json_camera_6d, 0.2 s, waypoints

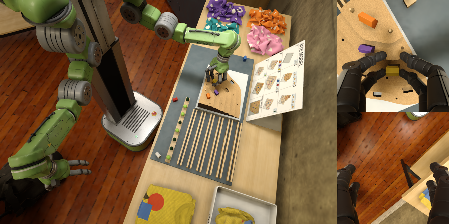R -385 248 770, -2 43 90, 91 -36 19, 126, tips 18 -74 147, 18 74 147, -18 74 147, -18 -74 147. L 251 -172 1100, -11 60 80, -62 -67 41, 22, tips 19 19 146, 18 -19 147, -18 -20 147, -18 19 147. Base. Camera 1028, 1 -43 -90
{"right": {"position": [-0.385, 0.248, 0.770], "rotation": [-0.406, -0.829, 0.385, 0.914, -0.361, 0.187], "gripper": 0.126, "thumb": [0.018, -0.074, 0.147], "index": [0.018, 0.074, 0.147], "middle": [-0.018, 0.074, 0.147], "ring": [-0.018, -0.074, 0.147]}, "left": {"position": [0.251, -0.172, 1.100], "rotation": [-0.777, 0.449, -0.441, -0.620, -0.667, 0.414], "gripper": 0.022, "thumb": [0.019, 0.019, 0.146], "index": [0.018, -0.019, 0.147], "middle": [-0.018, -0.020, 0.147], "ring": [-0.018, 0.019, 0.147]}, "base": [0.000, 0.000, 0.000]}

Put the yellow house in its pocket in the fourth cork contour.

{"right": {"position": [-0.385, 0.248, 0.769], "rotation": [-0.406, -0.829, 0.385, 0.914, -0.361, 0.187], "gripper": 0.126, "thumb": [0.018, -0.074, 0.147], "index": [0.018, 0.074, 0.147], "middle": [-0.018, 0.074, 0.147], "ring": [-0.018, -0.074, 0.147]}, "left": {"position": [0.251, -0.171, 1.101], "rotation": [-0.777, 0.449, -0.441, -0.620, -0.666, 0.414], "gripper": 0.022, "thumb": [0.019, 0.019, 0.146], "index": [0.018, -0.019, 0.147], "middle": [-0.018, -0.017, 0.146], "ring": [-0.018, 0.016, 0.146]}, "base": [0.000, 0.000, 0.000]}
